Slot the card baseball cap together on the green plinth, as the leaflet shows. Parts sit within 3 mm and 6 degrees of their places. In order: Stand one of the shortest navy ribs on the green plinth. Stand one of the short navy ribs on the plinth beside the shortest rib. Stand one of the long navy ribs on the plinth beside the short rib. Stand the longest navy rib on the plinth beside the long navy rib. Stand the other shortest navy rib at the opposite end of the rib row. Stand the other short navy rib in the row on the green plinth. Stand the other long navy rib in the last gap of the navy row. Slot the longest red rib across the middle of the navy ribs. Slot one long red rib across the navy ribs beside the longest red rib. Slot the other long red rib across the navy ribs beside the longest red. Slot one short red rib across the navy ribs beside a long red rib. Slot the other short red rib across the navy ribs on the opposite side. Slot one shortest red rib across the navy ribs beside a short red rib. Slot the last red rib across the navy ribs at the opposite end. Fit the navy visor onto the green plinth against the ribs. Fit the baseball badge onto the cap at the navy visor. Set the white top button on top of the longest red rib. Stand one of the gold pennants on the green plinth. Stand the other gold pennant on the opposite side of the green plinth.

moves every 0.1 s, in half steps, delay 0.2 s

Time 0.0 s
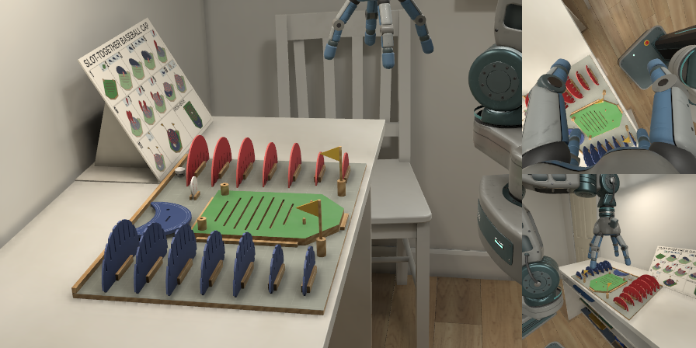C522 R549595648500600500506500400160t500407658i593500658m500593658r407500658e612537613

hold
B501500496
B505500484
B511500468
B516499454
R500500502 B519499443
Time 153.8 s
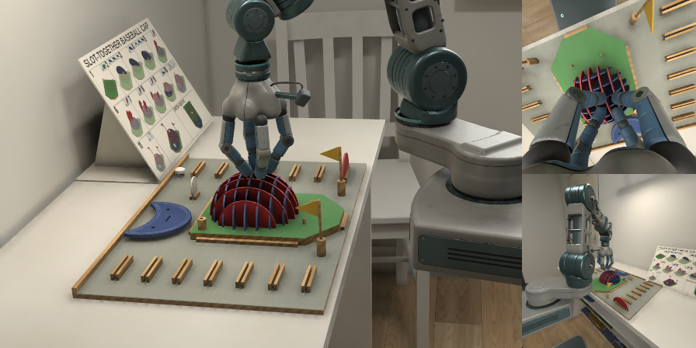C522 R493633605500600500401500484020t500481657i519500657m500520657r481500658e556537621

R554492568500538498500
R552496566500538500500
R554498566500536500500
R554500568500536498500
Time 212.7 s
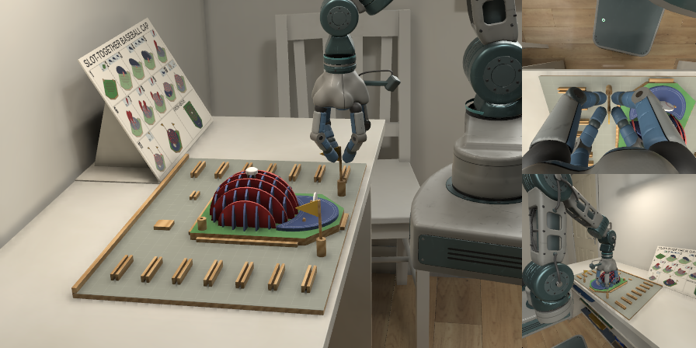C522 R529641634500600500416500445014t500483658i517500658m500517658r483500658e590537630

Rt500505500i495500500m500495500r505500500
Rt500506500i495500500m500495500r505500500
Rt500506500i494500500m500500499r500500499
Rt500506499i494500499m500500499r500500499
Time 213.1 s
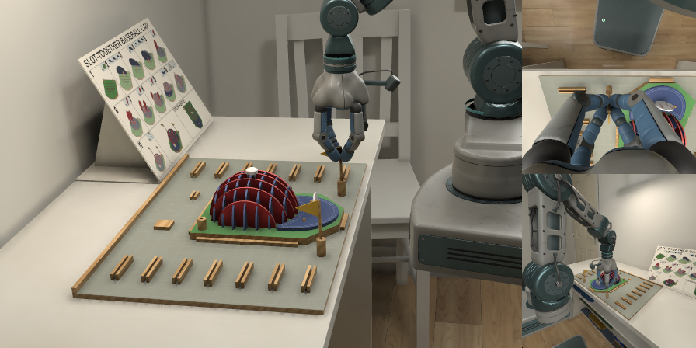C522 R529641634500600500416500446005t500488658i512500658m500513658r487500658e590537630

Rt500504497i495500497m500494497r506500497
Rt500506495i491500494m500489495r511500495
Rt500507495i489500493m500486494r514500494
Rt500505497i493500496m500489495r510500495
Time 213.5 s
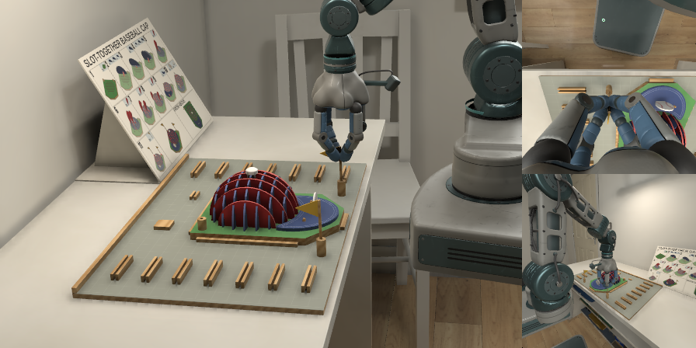C522 R529641634500600500416500446001t500492657i509500657m500512658r488500657e590537630

R500498500
R500496500t500504498i494500497
R498492500
R498488500
R500486500
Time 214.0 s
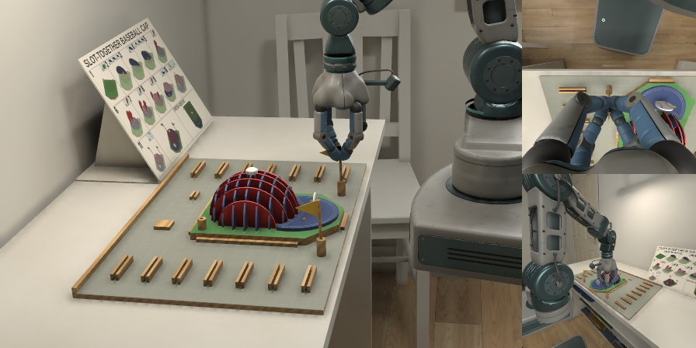C522 R529640634500600500416500446001t500492657i509500657m500512658r489500657e591536630

R500484500
R500484500
R500484500
R500484500
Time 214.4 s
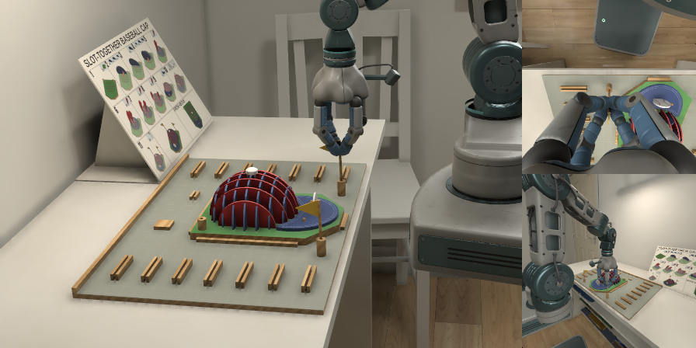C522 R529637634500600500416500446001t500492657i509500657m500512658r489500657e592536630

R500484500
R500484500
R498486500
R496488500500502498500i495500497m500489494r511500495
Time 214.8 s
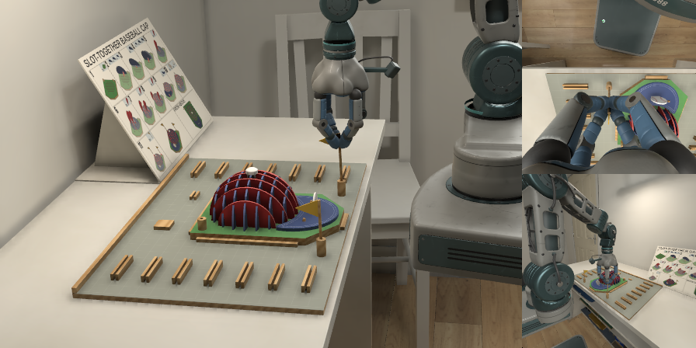C522 R529633634500600500416500446001t500492657i509500657m500512658r489500657e594536630

R490492499500510498500
R482494500500520500500
R474496500500528500500
R470496501500534500500
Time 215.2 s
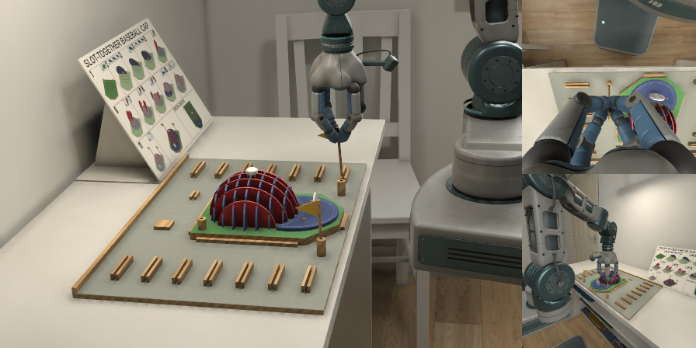C522 R528631634500600500413500450001t500492657i509500657m500512658r489500658e592536630

R464498499500536500500
R458498500500538502500t500505498i494500497m500487493r513500493
R452498500500538502500t500506497i492500496m500485492r514500492
R450498500500536500500r515499492
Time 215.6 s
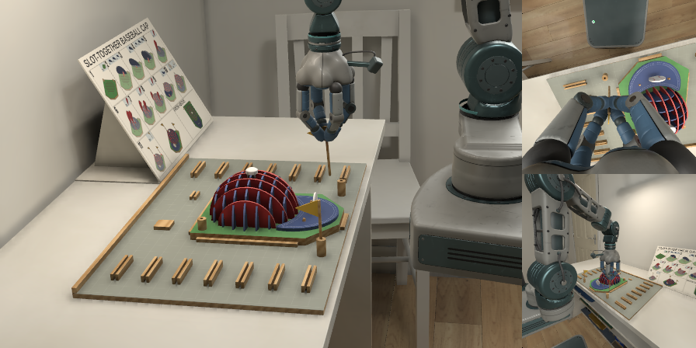C522 R521630634501600500404501473001t500492657i509500657m500512658r489500658e585537630

R448498500500536500500
R446498501500536500500
R446498499500538500500
R444498499500538502500
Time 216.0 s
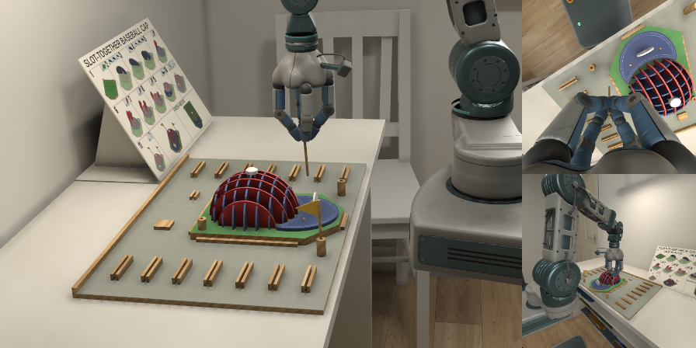C522 R510630634501600500400501501000t500492657i509500657m500511658r489500658e575538631

R446498501502536502500
R446498501500536500500i493499496m501484491r515499491
R446498499500536500500
R446498501500536502500e458518502
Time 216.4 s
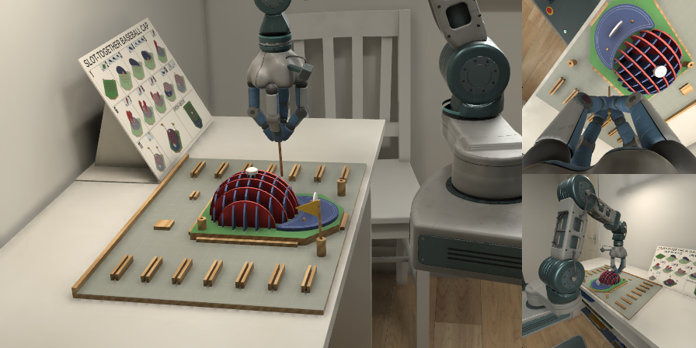C522 R498629634501600500404501529000t500492657i509500657m500511658r489500658e564540631

R450498500500536502500
R452500500500536502500
R454500500502538500500
R460500499502538500500
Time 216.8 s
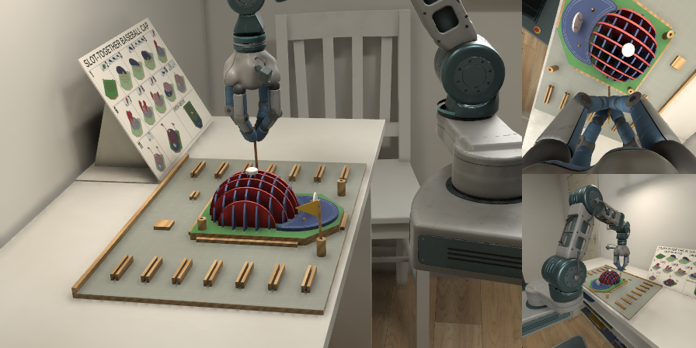C522 R486629634500600500416500554000t500492657i509500657m500511658r489500657e554544631

R466500499500536502500
R468500499500534502500
R472500500500530500500i493499497m501484491r515499491
R476502500500524500500i493499497m501484491r515499491
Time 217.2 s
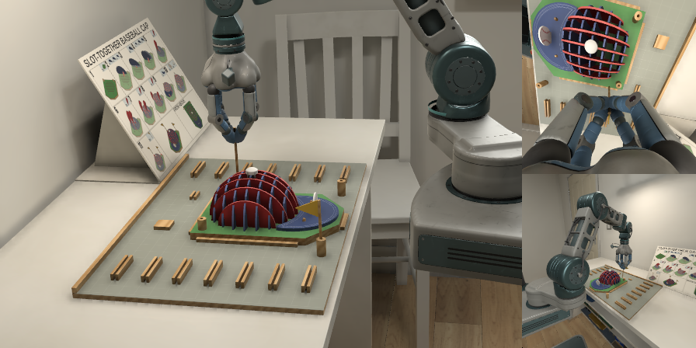C522 R478629634500600500434500575000t500492657i509500657m500511658r489500657e547546631

R484504499500514502500t500505498m501484491r515499491
R490506501i493499496m501483491r516499491
Ri493499496m502483491r516499491
Ri493499496m502484491r516499491
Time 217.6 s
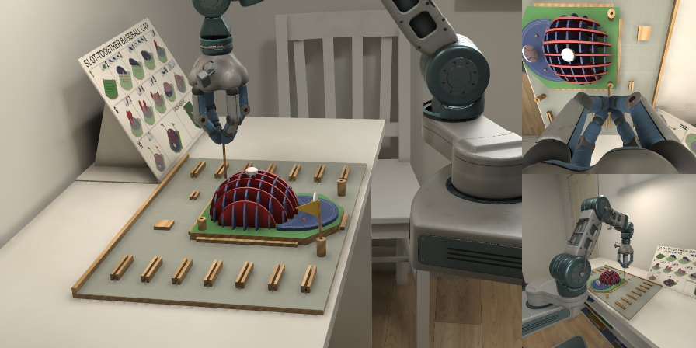C522 R473630633500600500446500584000t500492657i509500657m500511658r489500657e543547631

Ri493499496m502484490r516499491
Ri493499496m502483490r516499491
Ri493499496m502483491r516499491
R500504500i493499496m502484491r516499491
R500506500m502483491r516499491
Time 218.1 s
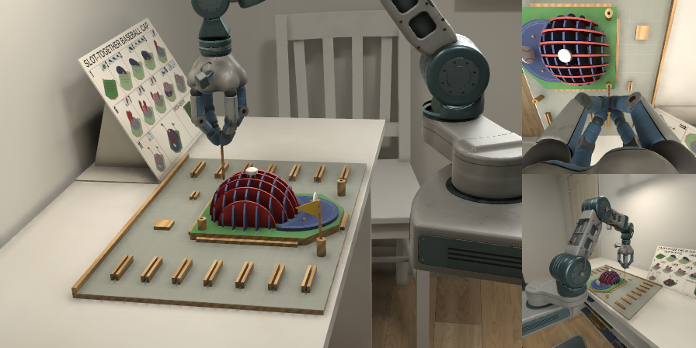C522 R473630634500600500446500584000t500492657i509500657m500511657r489500657e543547631

Ri493499496m502483490r516499491
Ri493499496m502483490r516499491
Ri493499496m502483490r516499491
Rt501505497i493499496m502483490r516499491
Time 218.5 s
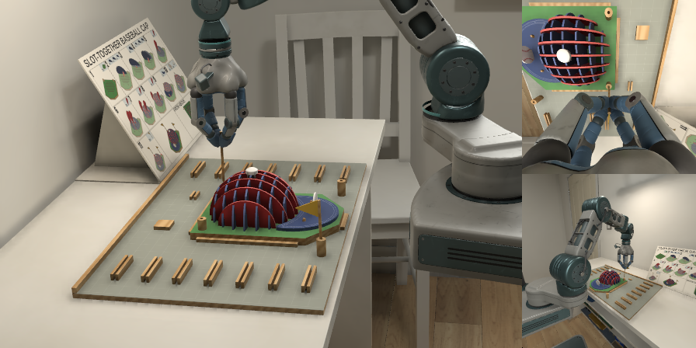C522 R473631634500600500446500584000t500492657i509500657m500511658r489500657e543548631

Rt501505497i493499496m502483490r516499491
Rt501505497i493499496m502483490r516499491
Rt501505497i493499496m502483490r516499491
Rt501505497i493499496m502483490r516499490
Rm502484491r516499491
Rm502484491r516499491
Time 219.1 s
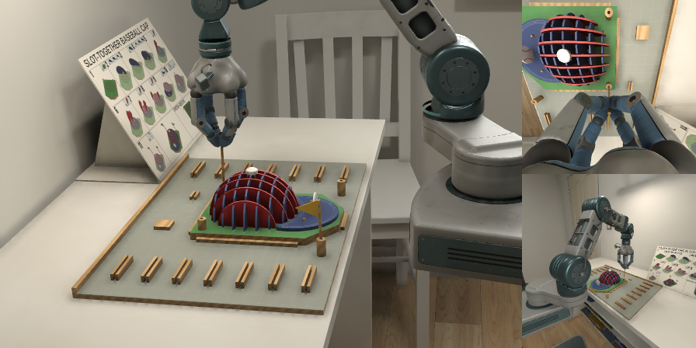C522 R473631634500600500446500584000t500492657i509500657m500511658r489500657e543548631

Ri493499496m502484490r515499491
R500504502t501505498m502484491r515499491
R502508502t501505498m502484491r516499491
R502508502t501505498i493499497m502484491r515499491
Rt501505497i493499496m502484490r515499491
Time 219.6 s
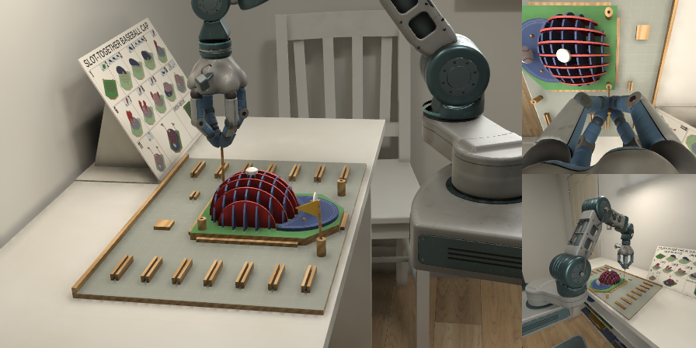C522 R473632634500600500446500584000t500492657i509500657m500511657r489500657e543548631

R498504500t501505497i493499496m502484490r515499491
R500506500t501505497i493499496m502484491r515499491
R500508500t501505497i493499496m502484491r515499491
R500510500i493499496m502484491r515499491
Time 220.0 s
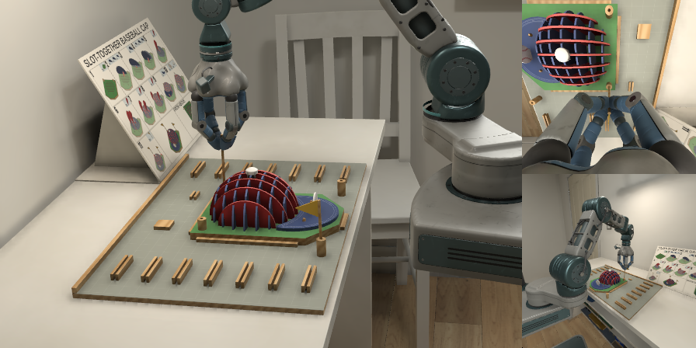C522 R473633634500600500446500584000t500492657i509500657m500511657r489500657e543548631

Rt501505498i493499496m502484491r515499491
Rt501505498i493499496m502484491r515499491
Rt501505498m502484491r515499492
Rt501505497i493499496m502484491r515499491
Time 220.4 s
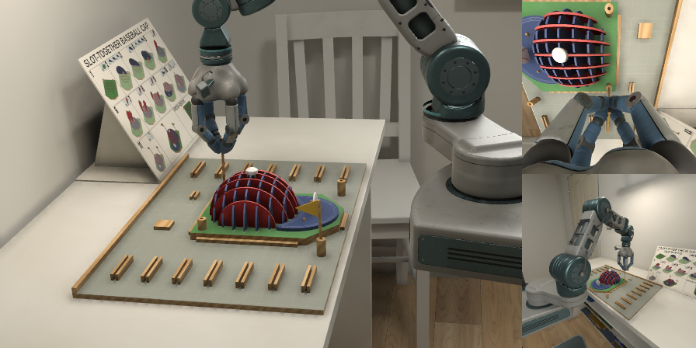C522 R473634634500600500446500584000t500492657i509500657m500511657r489500657e542548631

Rt501505497i493499496m502484491r515499491
R500504500502500500500t501505497i493499496m502484491r515499491
R500510498502498500500t501505498m502484491r515499492
R500512496504496500500t501505498m502484491r515499492
R500510496504496500500t501505498m502484491r515499492
R500510496504496500500t501505497i492499496m502484491r515499491
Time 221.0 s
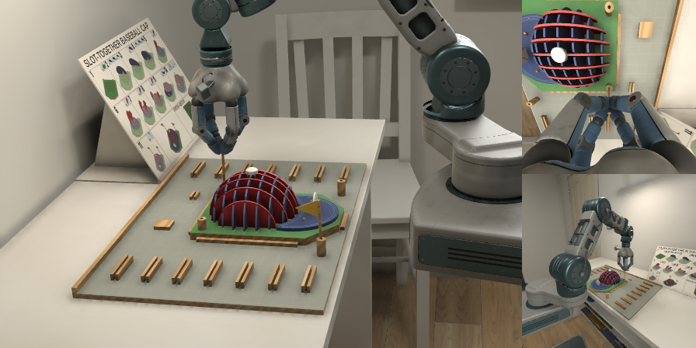C522 R473636634500600501445499583000t500492657i509500657m500511657r489500657e542548630

R500510498t501504498i494499498m501488494r512499494
R500506498502498500500t500501499i498500499m500496498r504500498
Rt500499500i501500500m500501500r499500500
Rt500497500i503500500m500503500r497500500
